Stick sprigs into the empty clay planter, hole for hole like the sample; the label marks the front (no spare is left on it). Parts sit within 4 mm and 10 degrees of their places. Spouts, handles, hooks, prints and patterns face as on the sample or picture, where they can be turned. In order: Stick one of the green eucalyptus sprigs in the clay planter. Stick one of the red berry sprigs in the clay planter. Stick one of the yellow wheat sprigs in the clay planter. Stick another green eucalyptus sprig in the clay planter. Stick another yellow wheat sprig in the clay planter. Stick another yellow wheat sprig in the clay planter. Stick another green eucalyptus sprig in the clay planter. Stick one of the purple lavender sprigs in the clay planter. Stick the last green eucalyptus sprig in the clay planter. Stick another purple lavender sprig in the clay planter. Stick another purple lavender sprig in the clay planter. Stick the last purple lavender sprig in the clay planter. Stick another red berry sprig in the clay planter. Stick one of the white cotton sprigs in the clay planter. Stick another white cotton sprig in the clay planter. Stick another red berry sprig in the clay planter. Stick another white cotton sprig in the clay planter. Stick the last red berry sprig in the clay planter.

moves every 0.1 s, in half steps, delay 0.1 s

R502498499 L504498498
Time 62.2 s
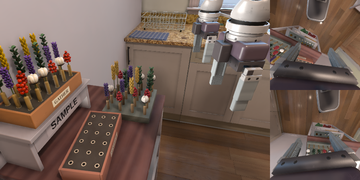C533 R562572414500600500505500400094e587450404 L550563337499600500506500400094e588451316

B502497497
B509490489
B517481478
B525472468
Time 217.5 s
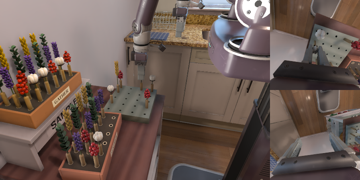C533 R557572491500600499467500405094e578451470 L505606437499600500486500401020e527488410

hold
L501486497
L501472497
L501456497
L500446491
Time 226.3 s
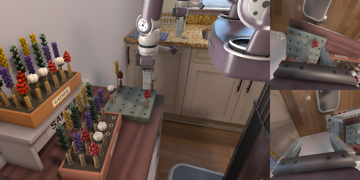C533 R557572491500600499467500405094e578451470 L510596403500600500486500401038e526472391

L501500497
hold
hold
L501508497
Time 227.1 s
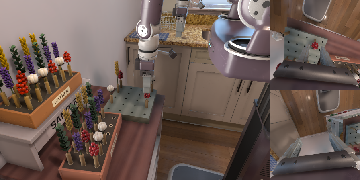C533 R557572491500600499467500405094e578451470 L509601403500600500486500401038e524475392

L503522496
L504512498
L502504499
hold
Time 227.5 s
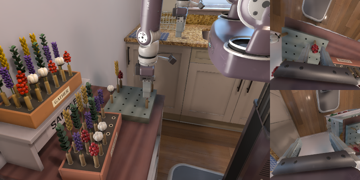C533 R557572491500600499467500405094e578451470 L510605403500600500486500401038e522480393

hold
L502500499500500500479
hold
hold
hold
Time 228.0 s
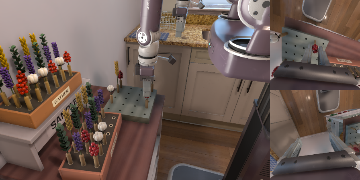C533 R557572491500600499467500405094e578451470 L510605403500600500486500401021e522480393

hold
hold
L501486497
L501472497
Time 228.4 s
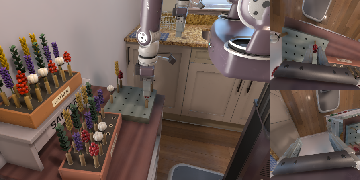C533 R557572491500600499467500405094e578451470 L510605403500600500486500401019e522480393

L502456499
L499446494
L478454469
L455468442
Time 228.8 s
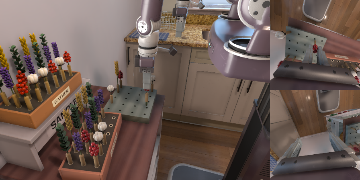C533 R557572491500600499467500405094e578451470 L509595402499600500486500401019e525473391

L439480426
L434488420
L433492418500500500500
L433492418
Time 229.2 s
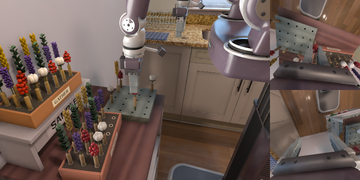C533 R557572490500600499467500405094e578451470 L495592386500600500486500401019e520469378

L435494419
L436496421
L443500429
L450502438
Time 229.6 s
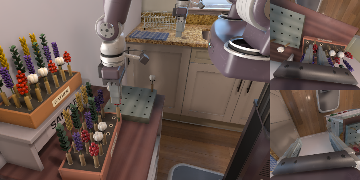C533 R557572490500600499467500405094e578451470 L481590369500600501486501401019e514471366

L464504456
L480508472
L492510486
L498508496
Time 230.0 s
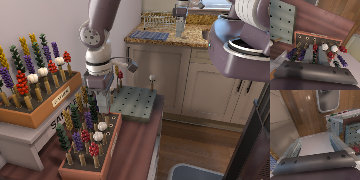C533 R557572490500600500467500405094e578451470 L474592361500600500486500401019e510475359

hold
L503502501
hold
L502500499
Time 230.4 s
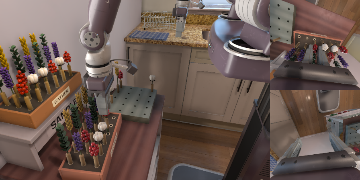C533 R557572490500600500467500405094e578451470 L474593361500600500486500401019e509476359

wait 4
L503498501
hold
hold
hold
L501500502
L500502504
L499508503
L500516500
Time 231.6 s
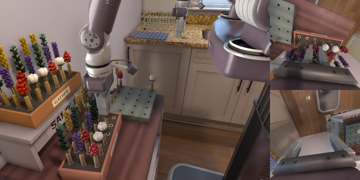C533 R557572490500600500467500405094e578451470 L474594361500600500486500401019e509476360

L502522499
L504524500
L504520500
L504514498
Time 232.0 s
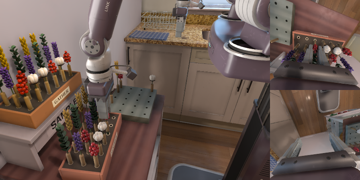C533 R557572490500600500467500405094e578451470 L474598361500600500486500401019e507480360

L502508499
L500504500
hold
hold
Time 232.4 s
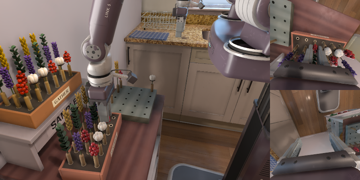C533 R557572490500600500467500405094e578451470 L474601361500600500486500401019e506482360

hold
L502498499500500500511
hold
hold
hold
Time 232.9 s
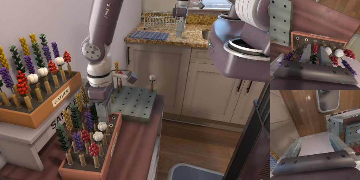C533 R557572490500600500467500405094e578451470 L474601361500600500486500401030e506482360

hold
hold
hold
hold
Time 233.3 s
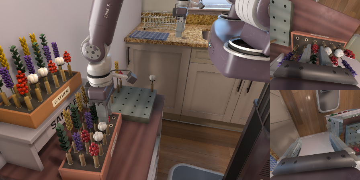C533 R557572490500600500467500405094e578451470 L474601361500600500486500401030e506482360

hold
L503478501
L504456503
L508440519
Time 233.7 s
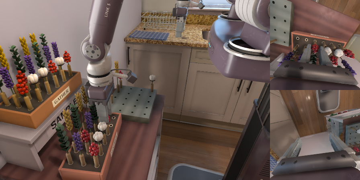C533 R557572490500600500467500405094e578451470 L474598362500600500486500401030e508478360

L513438541500500500508
L513466570
L513496595
L507512605
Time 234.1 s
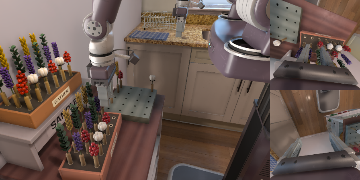C533 R557572490500600500467500405094e578451470 L476589370499600500486499401038e512472365

L501514606
L495514608
L491514605
L487516594
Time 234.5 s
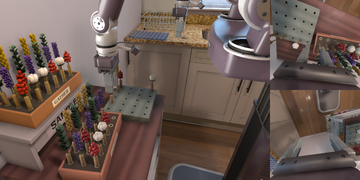C533 R557572491500600500467500405094e578451470 L476592394500600499486499401038e512476380

L484516579
L485516556
L491518530
L497514511
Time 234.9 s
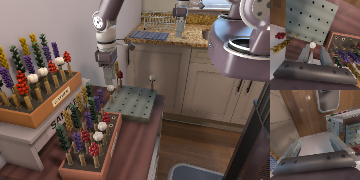C533 R557572491500600499467500405094e578451470 L473595411500600499486499401038e511484390

L501510502
L502506499
L502502499
L502500499
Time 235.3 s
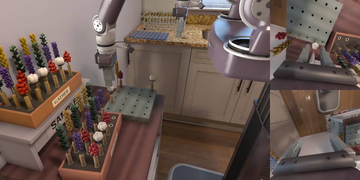C533 R557572490500600499467500405094e578451470 L472598413500600500486500401038e511486391

hold
hold
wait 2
L501514497
L500528496
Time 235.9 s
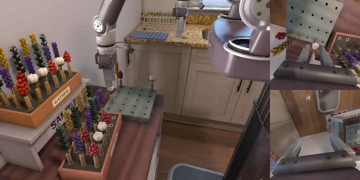C533 R557572490500600499467500405094e578451470 L472599413500600500486500401038e510487391

L501532497
L501526497
L503516496
L504506498
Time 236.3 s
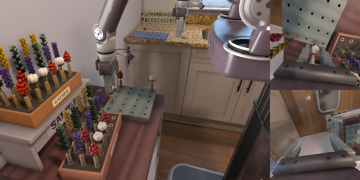C533 R557572491500600499467500405094e578451470 L472605412500600500486500401038e509492392

hold
L502500499
L501500497500500500480
hold
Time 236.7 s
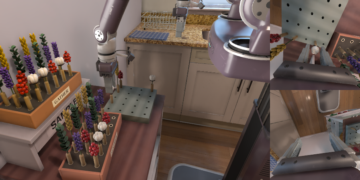C533 R557572490500600499467500405094e578451470 L472606412500600500486500401035e509492392

hold
L502498499
hold
hold
L501486497
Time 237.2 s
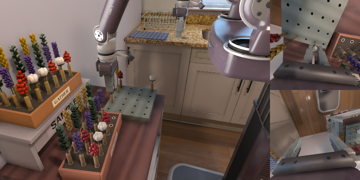C533 R557572491500600499467500405094e578451470 L472606412500600500486500401019e509492392

L501472497
L502456499
L503444494
L515450465
